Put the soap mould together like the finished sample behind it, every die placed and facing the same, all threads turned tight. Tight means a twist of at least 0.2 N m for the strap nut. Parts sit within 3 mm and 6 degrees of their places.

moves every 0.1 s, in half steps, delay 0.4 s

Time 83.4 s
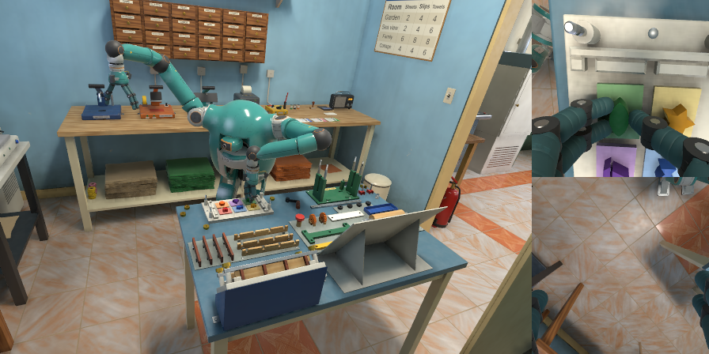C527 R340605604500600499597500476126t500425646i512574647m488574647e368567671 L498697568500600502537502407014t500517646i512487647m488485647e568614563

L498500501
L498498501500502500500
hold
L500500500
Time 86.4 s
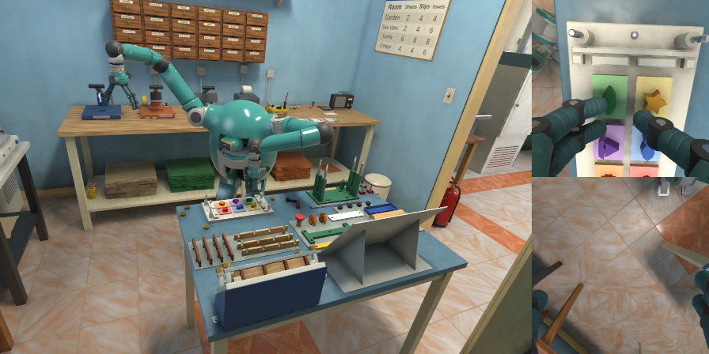C527 R340605604500600499597500476126t500425646i512574647m488574647e368567671 L500685562500600502536502407021t500519645i512481646m488481646e573607567

L533500419t500504501i500498501m500498501
L533500419499498498500
L533500419e492504494
L533500419e487504490
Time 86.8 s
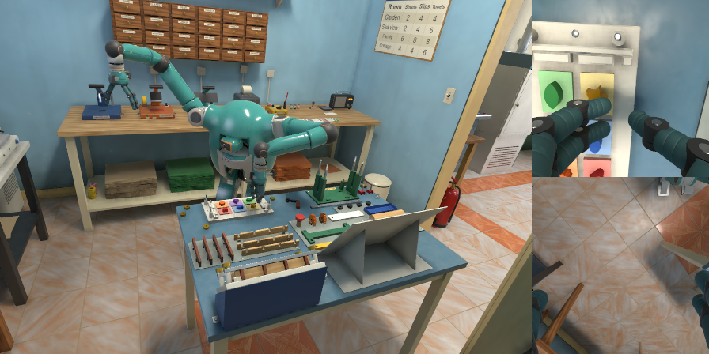C527 R340605604500600499597500476126t500425646i512574647m488574647e368567671 L507685547499600502537502407015t500516644i512484646m488484646e576609568

L531500420e487506490
L526502435497498500500e485508489
L521500450
L512498474
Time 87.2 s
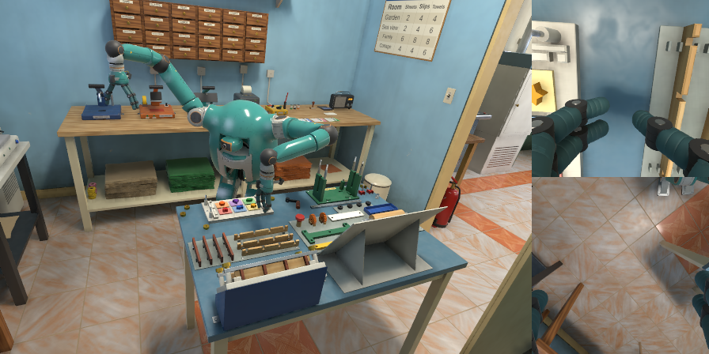C527 R340605604500600499597500476126t500425646i512574647m488574647e368567671 L514685529500600501537501407020t500520645i512482647m488482647e575610567

L502500493
hold
L500500500
L500504500
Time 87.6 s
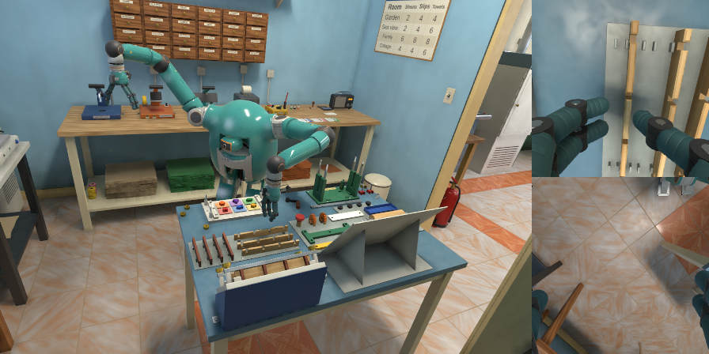C527 R340605604500600499597500476126t500425646i512574647m488574647e368567671 L520685514500600500538501408021t500520645i512482647m488482647e572612565

L503524500
L503544500
L501552502
L501548502t500496500i500504500m500504500
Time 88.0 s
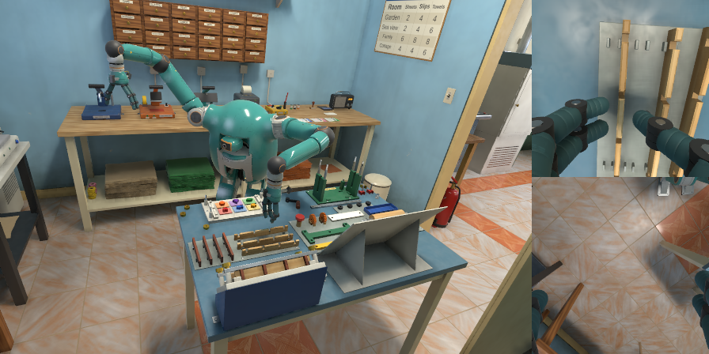C527 R340605604500600499597500476126t500425646i512574647m488574647e368567671 L520685513500600500538500408021t500520645i512482647m488482647e572612565

L500538500t500495500i500505500m500505500
L500526500i500505500m500505500
L500514500t500495500i500505500m500505500
L500504500t500495500i500505500m500505500
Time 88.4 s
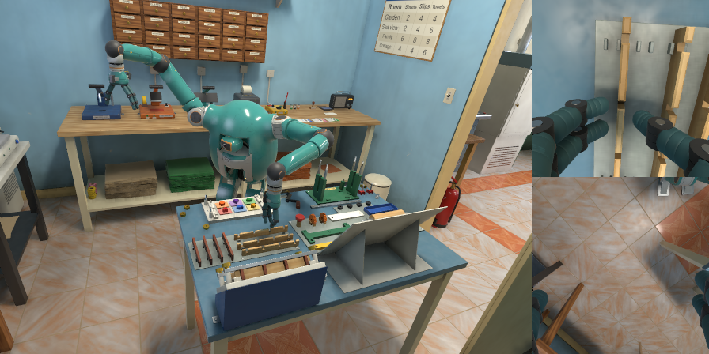C527 R340605604500600499597500476126t500425646i512574647m488574647e368567671 L521694513500600500538500408021t500520645i512482647m488482647e571617564

L500500500t500495500i500505500m500505500
Lt500495500i500505500m500506500
Lt500499500i500501500m500501500
Lt500492496i500506497m500506497
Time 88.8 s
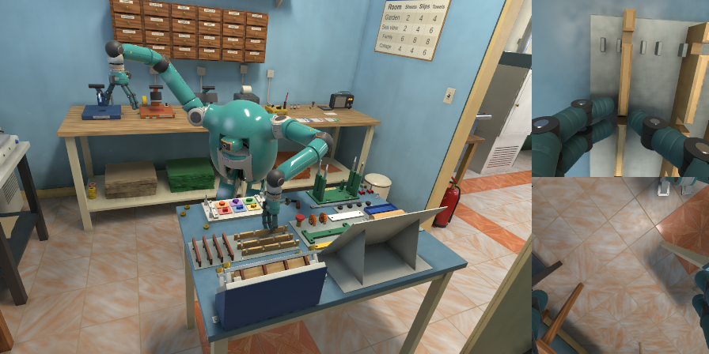C527 R340605604500600499597500476126t500425646i512574647m488574647e368567671 L521699513500600500538500408011t500515645i512487647m488487647e571618563

Lt500484492i500512494m500512494
Lt500479489i500516492m500517492
L500496500m500516492
L500478500i500516493m500517492
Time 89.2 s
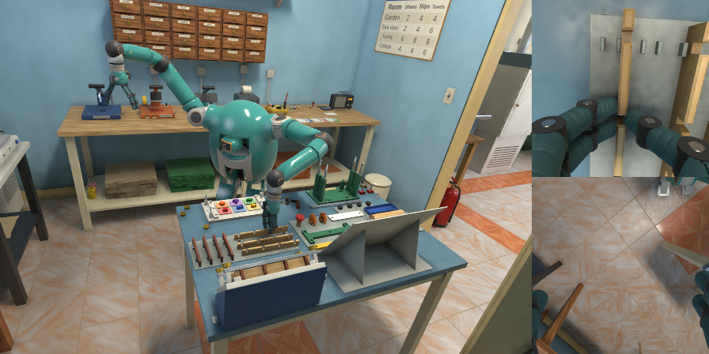C527 R340605604500600499597500476126t500425646i512574647m488574647e368567671 L521699513500600500538500408004t500512646i512490647m488490648e571618563

L500454500
L498424501
L494406511
L474416541502500499500e505456512
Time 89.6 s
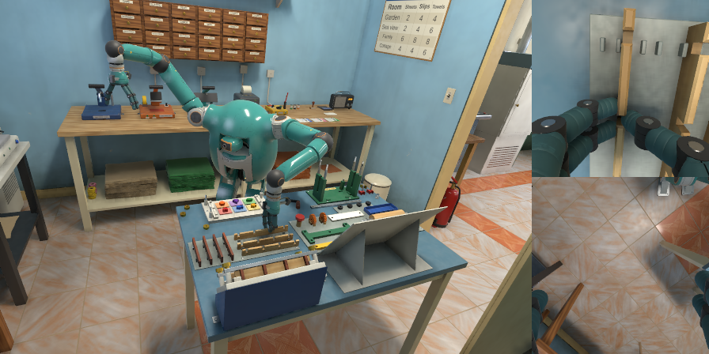C527 R340605604500600499597500476126t500425646i512574647m488574647e368567671 L521699513500600500538500408001t500509645i512491646m488491647e571618564

L452444573503500497500e501460510
L441472593503500497500
L434490601504502499500
L434502604506502498500
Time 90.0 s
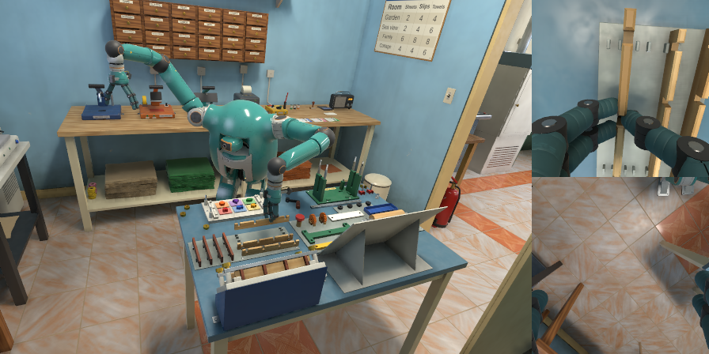C527 R340605604500600499597500476126t500425646i512574647m488574647e368567671 L520681515500600500538500408001t500509645i512492646m488491646e573609566

L434502604506500498500
L437508599
L444518588504500499500
L460536561e466506482
